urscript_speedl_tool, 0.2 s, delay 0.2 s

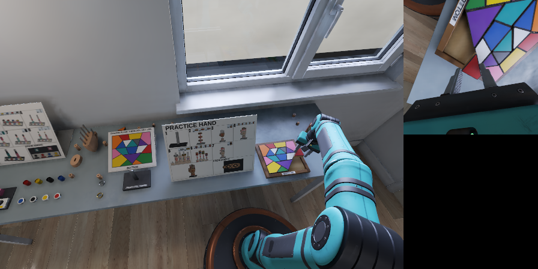R 516 838 482, 0 100 1, -83 -1 55, 40. Camera 898, 1 82 58, 100 -1 0

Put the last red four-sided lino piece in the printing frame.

speedl(in_tool([0.000, -0.002, 0.006, 0.00, 0.00, 0.00]), a=5)
rq_move(168)
